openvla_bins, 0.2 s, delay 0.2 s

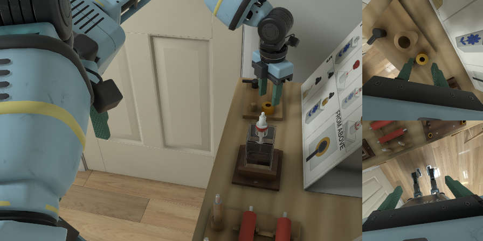R -135 51 505, 6 77 63, -37 61 -70, 110. L 241 -67 1057, 7 77 63, 46 54 -70, 46. Base. Camera 704, -6 -77 -64

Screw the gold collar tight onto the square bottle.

128 128 128 128 128 128 255 128 136 135 128 128 128 107 128 128 128
